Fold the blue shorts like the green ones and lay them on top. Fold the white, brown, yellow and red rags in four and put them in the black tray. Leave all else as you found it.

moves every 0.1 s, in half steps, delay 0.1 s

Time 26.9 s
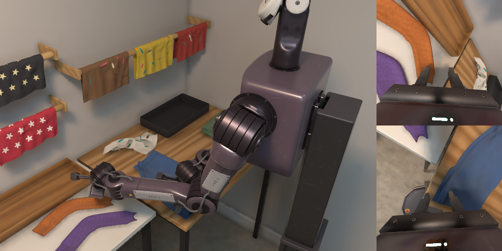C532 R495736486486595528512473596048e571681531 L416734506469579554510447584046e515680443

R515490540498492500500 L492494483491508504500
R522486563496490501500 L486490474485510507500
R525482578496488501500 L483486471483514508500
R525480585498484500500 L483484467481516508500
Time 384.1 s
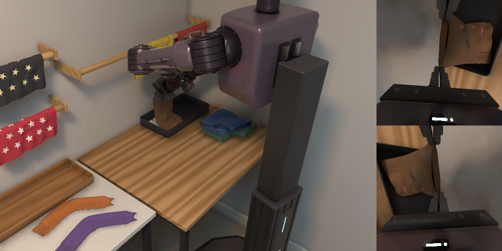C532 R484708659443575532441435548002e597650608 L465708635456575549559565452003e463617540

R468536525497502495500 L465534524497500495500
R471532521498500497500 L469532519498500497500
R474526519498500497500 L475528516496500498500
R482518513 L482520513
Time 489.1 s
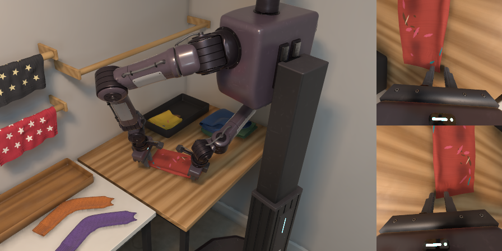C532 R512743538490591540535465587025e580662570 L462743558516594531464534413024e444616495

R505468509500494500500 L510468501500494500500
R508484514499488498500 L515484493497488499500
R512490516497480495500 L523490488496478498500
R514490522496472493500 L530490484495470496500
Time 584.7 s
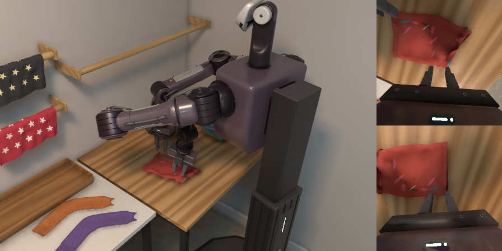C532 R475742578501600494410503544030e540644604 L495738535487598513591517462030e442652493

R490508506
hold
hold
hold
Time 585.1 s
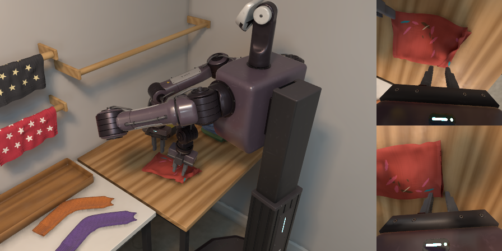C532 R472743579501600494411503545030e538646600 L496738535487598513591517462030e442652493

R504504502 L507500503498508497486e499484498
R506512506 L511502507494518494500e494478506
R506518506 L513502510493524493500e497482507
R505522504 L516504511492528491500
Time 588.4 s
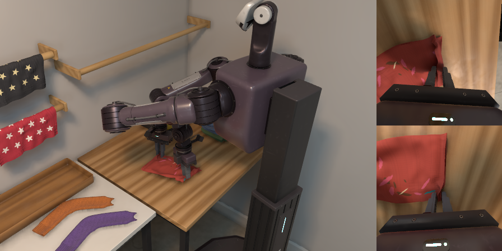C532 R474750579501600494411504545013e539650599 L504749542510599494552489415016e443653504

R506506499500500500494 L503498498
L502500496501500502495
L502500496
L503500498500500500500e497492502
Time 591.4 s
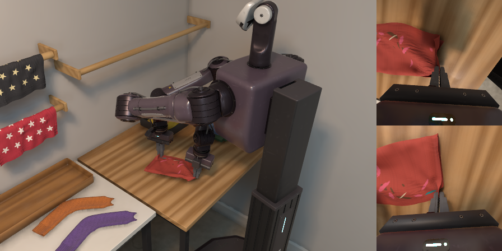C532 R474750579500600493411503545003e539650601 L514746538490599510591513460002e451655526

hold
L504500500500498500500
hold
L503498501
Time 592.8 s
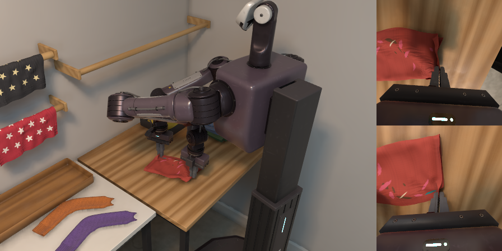C532 R474750579500600493411503545003e539650601 L511746538498600506581505442002e445650515

L484496501493528493500
L484496501493528493500e490478476
L486496499495528491500e492476479
L487496498495524491500
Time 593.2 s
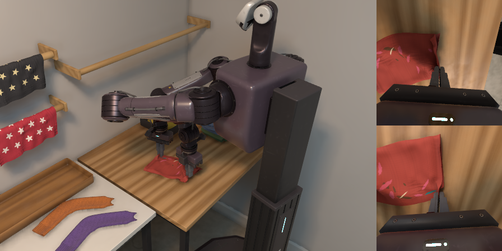C532 R474750579500600493411503545003e539650601 L507745538505600500566497425002e443645509

L488496500494520494512
L496498500496512498500
hold
hold
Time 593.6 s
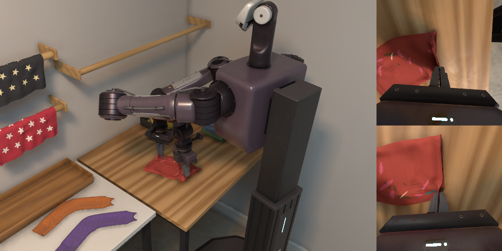C532 R474750579500600493411503545003e540650601 L504744538510599496554491416002e442642507

hold
hold
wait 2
L502498499
L502492499
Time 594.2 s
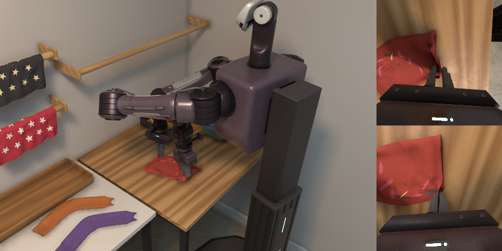C532 R474750579500600493411503545003e540650601 L504744538509599496554491416014e442642507

L500484500500500500503
L492480495500500500503
L485480491500500500503
L480486491500500500503
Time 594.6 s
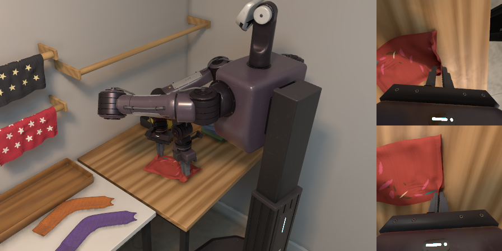C532 R474750579500600493411503545003e540650601 L503742538509599496554491416014e441640505

L483492492
L492496495
hold
hold
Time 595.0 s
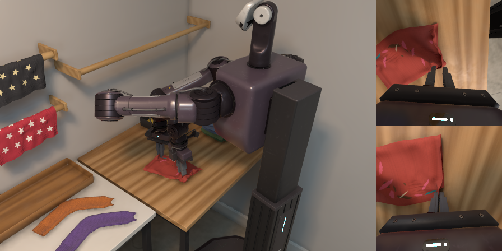C532 R474750579500600493411503545003e540650601 L499740536510599496554491416017e440638499

L501500497501512502500
L501502494498524501500
L502504492498530501500
L502506492498534501500
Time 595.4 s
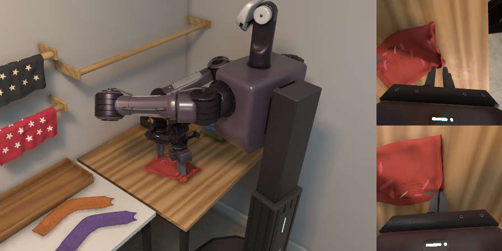C532 R474750579500600493411503545003e540650601 L499740536509599495546491412017e440638500

L502508492497536499500
L502510492499532498500
L501514494500522500500e502500511
L501518497501514502500
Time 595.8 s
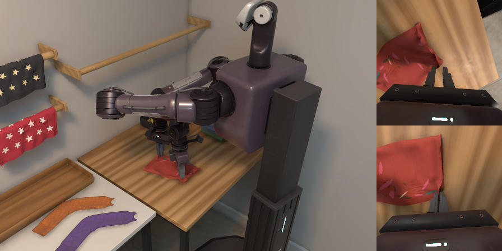C532 R474750579500600493411503545003e540650601 L499742534507599491522490403017e441639503

L502520499
L503520498
L502518499
L502514499
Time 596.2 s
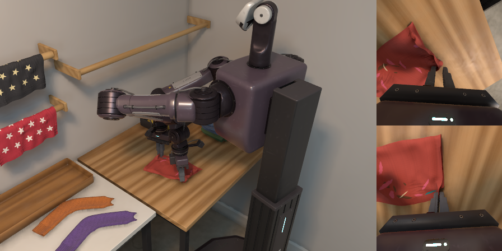C532 R474750579500600493411503545003e540650601 L499746534506599491516490402017e441641505

L503508501
L503504501
hold
hold
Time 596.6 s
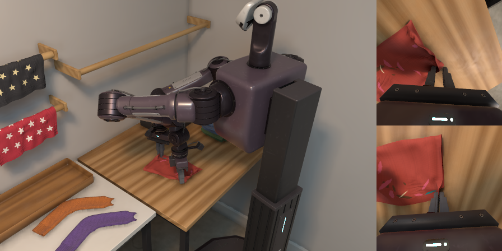C532 R474750579500600493411503545003e540650601 L499749534506599491516490402017e441642505

hold
L502498499497500499492
L503496498497500499492
L504496500499500498492
L503498501
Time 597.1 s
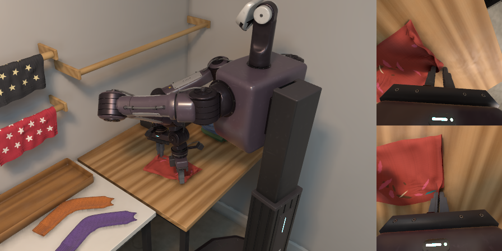C532 R474750579500600493411503545003e540650601 L499749533507599490516489402017e441642505

hold
L503500501500500500497
hold
hold
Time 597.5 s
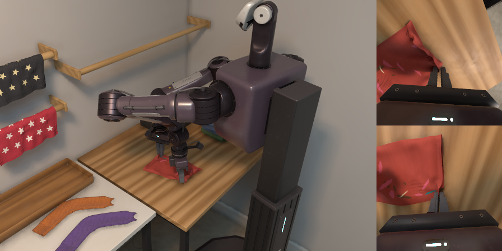C532 R474750579500600493411503545003e540650601 L499749534507599490516489402008e441642505

L502498499
L502498499501500502505
hold
hold
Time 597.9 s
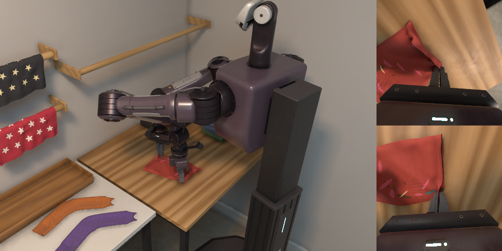C532 R474750579500600493411503545003e540650601 L499748533507599490516489402002e441642505

hold
L503500501500500500495
hold
hold
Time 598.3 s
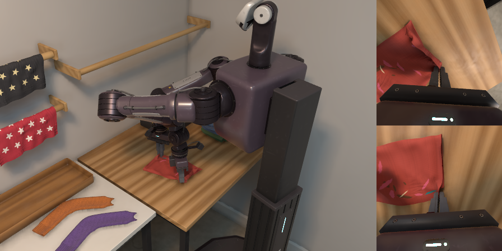C532 R474750579500600493411503545003e540650601 L499749534507599490516489402004e441642505

hold
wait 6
L502498499
L502496499
L502494496
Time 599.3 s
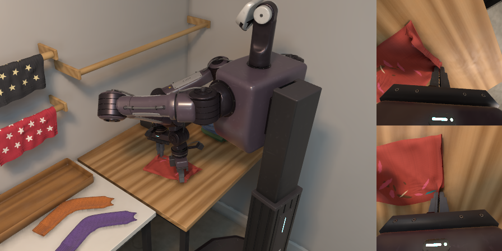C532 R474750579500600493411503545003e540650601 L499748533507599490516489402002e441642505

L504492495
L504492495
hold
L502498499
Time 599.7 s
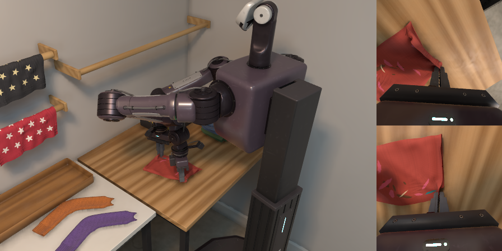C532 R474750579500600493411503545003e540650601 L499747533507599491516490402002e441641504

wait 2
L504496495500496500500
L506492491503490501500
L509488488506482501500e497502469
L510486487506476501500e497512457
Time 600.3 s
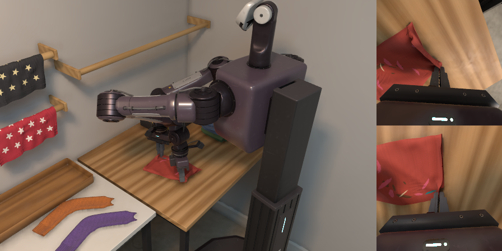C532 R474750579500600493411503545003e540650601 L499746532507599492519490402002e441641502

L510488487507474503500e500512462
L510492489507474503500e501506471
L512494493507476503500e501506478
L513496494505476504500
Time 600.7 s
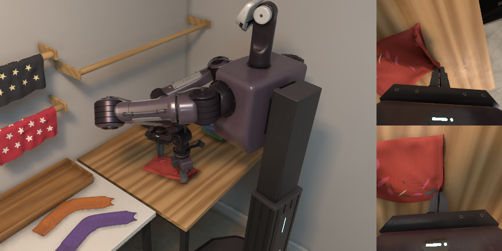C532 R474750579500600493411503545003e540650601 L501744529507600498538495408002e440643494

L514498496505474504500
L513500499505474504500
L514498501505474504500
L515498502505476504500
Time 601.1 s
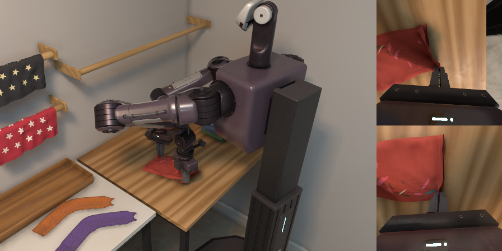C532 R474750579500600493411503545003e540650601 L503744528504600503555500417002e441645493

L514498503505476504500
L514500503505474504500
L514500503505474504500
L514500503505474504500
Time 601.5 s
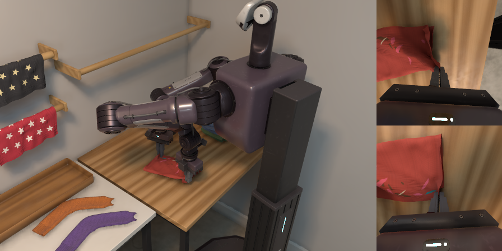C532 R474750579500600493411503545003e540650601 L506744529500600507570505429002e441649497

L515500505503474505500e506516541
L516502507502474503500e510514548
L514504508502474503500e514514545
L514504508503474505500e516514553
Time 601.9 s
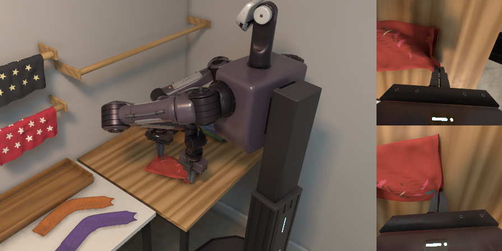C532 R474750579500600493411503545003e540650601 L509744530495599509583509444002e443652506

L513504506503478505500e517512551
L511504507500480504500
L509502506499484503500e512506530
L507502503501490502500e506496522
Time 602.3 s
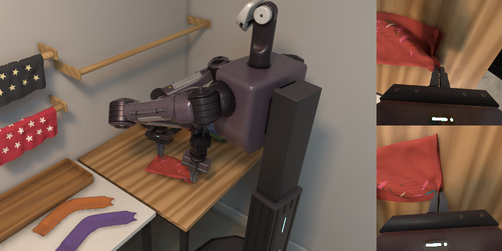C532 R474750579500600493411503545003e539650601 L511745532490599510591513460002e447656517

hold
L504498500500498500500
hold
hold
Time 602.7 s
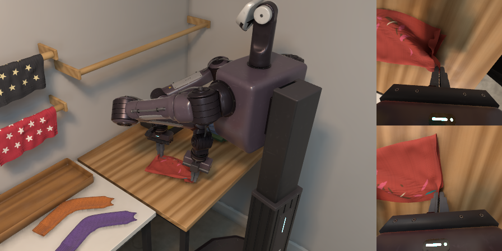C532 R474750579500600493411503545003e539650601 L512746532490599510592513464002e449656520

L506506499
L507510496500500500512
L505506497
hold
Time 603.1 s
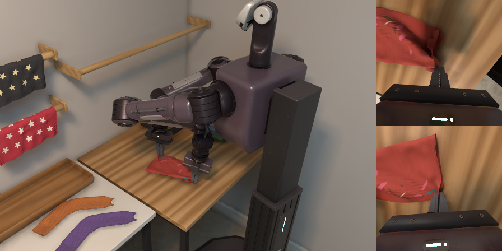C532 R474750579500600493411503545003e539650601 L512747532490599510592513464002e449657520

hold
hold
hold
hold
L503496501
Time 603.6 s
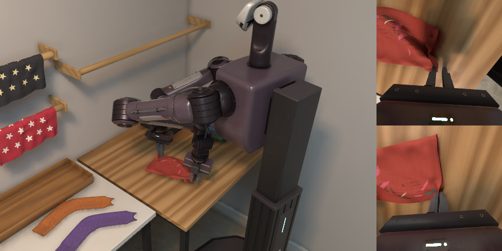C532 R474750579500600493411503545003e539650601 L512747532490599510592513464014e449657520

L503492501
L503484498497504495503
L501478494494506487504
L495472491492508484500
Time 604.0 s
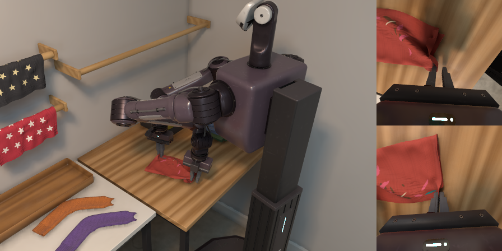C532 R474750579500600493411503545003e539650601 L512745531493599508592510462014e448655519

L489470493493508481500
L482476502494506487500
L474482507499504494504
L459482513499504498500
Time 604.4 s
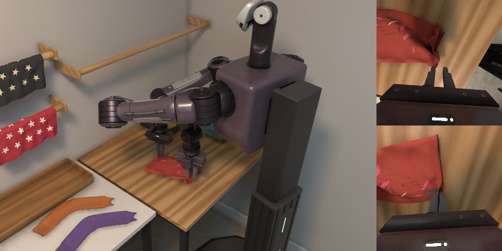C532 R474750579500600493411503545003e539650601 L508739531504600504591498458022e442647502

L445480517499504498500
L440484521498502497500
L439490523498502497504e497472453
L439496526501502497500e504478465
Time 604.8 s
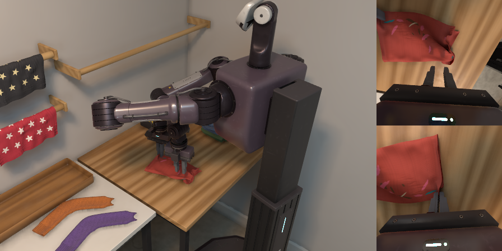C532 R474750579500600493411503545003e540650601 L496736535507600503589495456026e440640489

L440500528
L441502529502500499500
L441502529502500499500
L440502532502500499500
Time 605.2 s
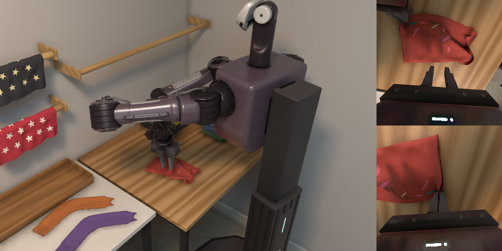C532 R474750579500600493411503545003e540650601 L482736541509600503589494455026e440637483

L442502531503500498503
L443508530
L444514527500500500504
L452520525e497500525
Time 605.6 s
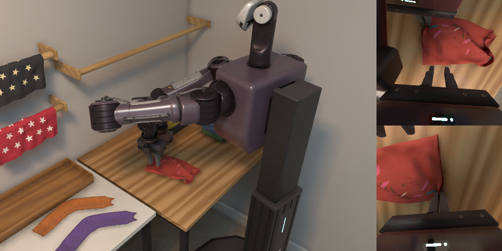C532 R474750579500600493411503545003e540650601 L468738548510599505589493455026e441636481

L460520522
L470516516
L480512510
L491506505
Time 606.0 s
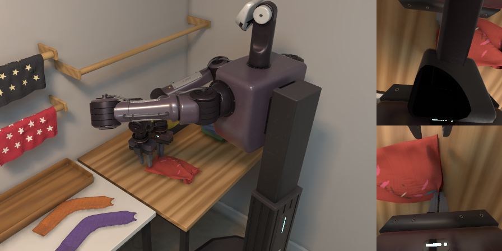C532 R474750579500600493411503545003e540650601 L460742553510599504589493455030e440637486

hold
hold
L504506500
L507514500500498500500
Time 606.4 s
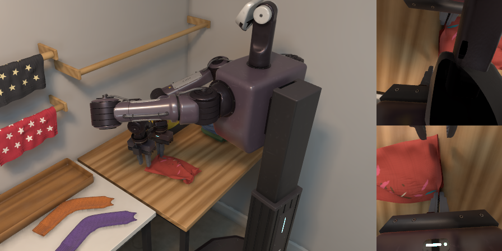C532 R474750579500600493411503545003e540650601 L459743553510599505589493455030e440637486

L507520500
L508524502
L507524500
L504520500
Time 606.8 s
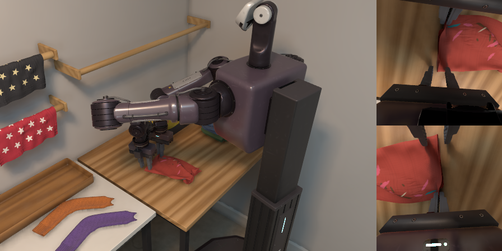C532 R474750579500600493411503545003e540650601 L460748553510599505589493455030e440639488

L502514499
L502508499
L502504499
hold
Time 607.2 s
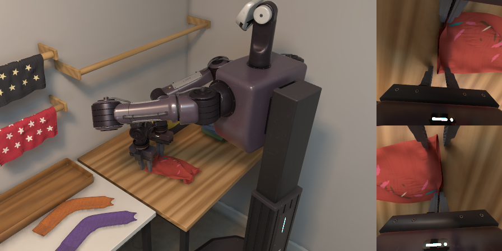C532 R474750579500600493411503545003e540650601 L460750553510599505589493455030e440641489

hold
L502504499500500500494
hold
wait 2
L506502499499500498495
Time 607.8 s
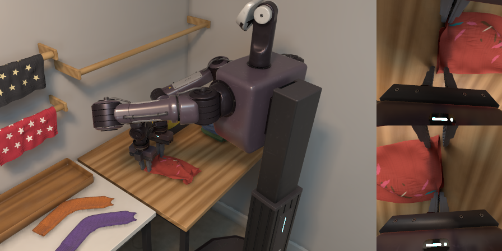C532 R474750579500600493411503545003e540650601 L460750553509599505589494455024e440641489

L508502498
L510502496500500500492
L511502495
L510504494
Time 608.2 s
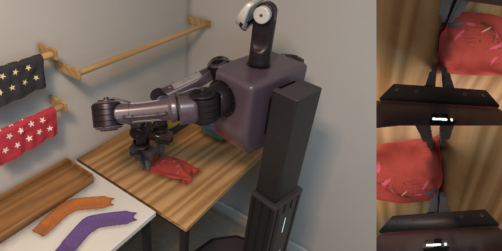C532 R474750579500600493411503545003e540650601 L460750553509599505589494455012e440641489

L509502495499500498500
L509502495
hold
hold
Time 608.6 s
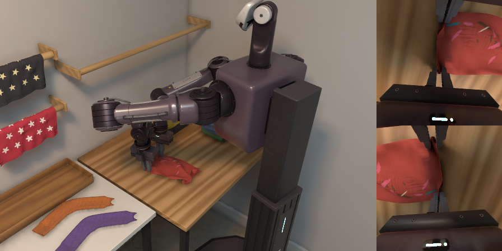C532 R474750579500600493411503545003e540650601 L461751553510599505589494455012e440641489

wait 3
R504500500502500499500 L505504497499500498497
L506506494499502498494
R503498501 L506506494499502498494
L506506494499500498494
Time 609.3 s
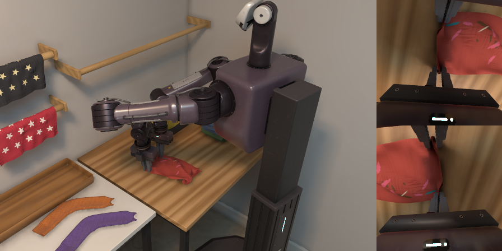C532 R474750579501600494411503545003e539650600 L462751553510599505589493455008e440641489

hold
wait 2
L504506495498500501500
hold
hold
